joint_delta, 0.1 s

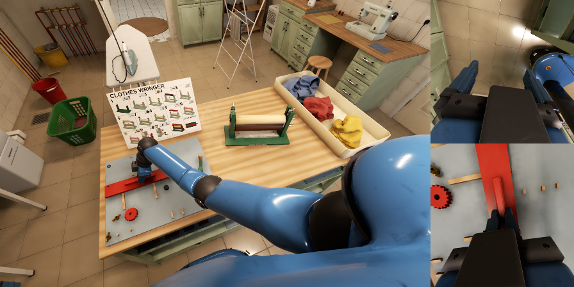R joints -30 39 49 22 -77 -63, 578 166 866, 0 42 -91, 100 1 0, 16. L joints 62 26 71 0 -97 -62, 322 669 842, 0 0 -100, 0 -100 0, 94. Torso joints 706. Base. Head -21 52. Camera 100 -26 1624, 57 -21 -79, -35 -94 0

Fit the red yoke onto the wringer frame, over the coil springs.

R502493537498472510493 L500499501500500500500 B500500500 E499500
